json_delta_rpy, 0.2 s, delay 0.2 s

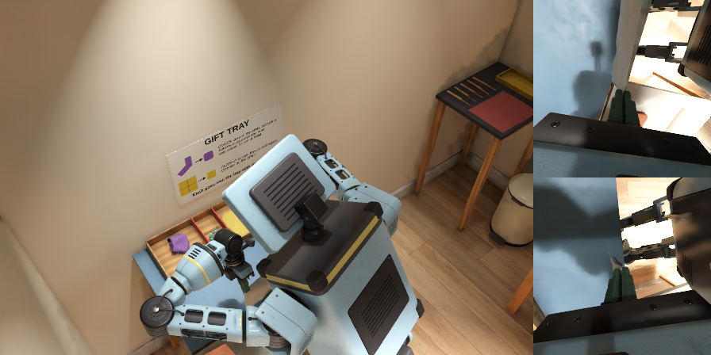R 251 -71 150, -32 6 -95, -93 16 32, 3. L 288 144 147, -31 6 -95, -93 17 32, 2. Base. Camera -331 758 1623, 43 -52 -73, -79 -61 -3

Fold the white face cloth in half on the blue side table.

{"right": {"grip": 0.05}, "left": {"grip": 0.04}}
